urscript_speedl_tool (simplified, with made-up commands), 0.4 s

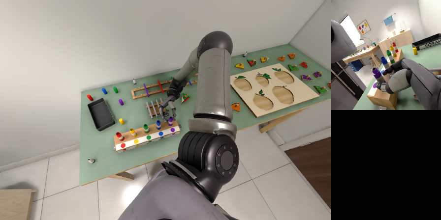R 19 508 263, 26 27 -92, -96 1 -27, 13, tips 12 21 105, 12 57 105, 5 36 61, -8 34 54. Base. Head -48 58. Camera 579, 0 85 52, 100 0 0

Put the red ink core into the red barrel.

speedl(in_tool([0.017, -0.008, -0.132, -0.68, -0.02, 0.89]), a=5)
rq_move(220)
set_thumb([0.000, 0.000, 0.000])
set_index([0.000, 0.000, 0.000])
set_middle([0.000, 0.002, 0.000])
set_ring([0.000, 0.000, 0.000])
set_base([0.000, 0.000, 0.000])
set_head([0.00, 0.00])
